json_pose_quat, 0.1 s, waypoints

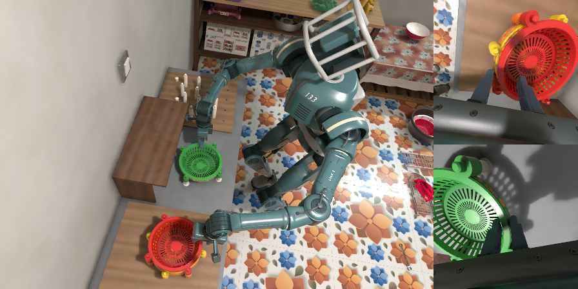R 499 -64 62, 7 23 -97, -27 -93 -24, 16. L 612 406 165, 22 -8 -97, 91 -33 23, 40. Base. Camera 713 675 1219, -20 -52 -83, -96 25 8
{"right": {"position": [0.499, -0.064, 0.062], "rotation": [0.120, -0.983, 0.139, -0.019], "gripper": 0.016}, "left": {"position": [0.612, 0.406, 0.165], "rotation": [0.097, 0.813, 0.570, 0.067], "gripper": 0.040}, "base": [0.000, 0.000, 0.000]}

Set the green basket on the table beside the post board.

{"right": {"position": [0.492, -0.069, 0.077], "rotation": [0.115, -0.984, 0.135, -0.016], "gripper": 0.000}}
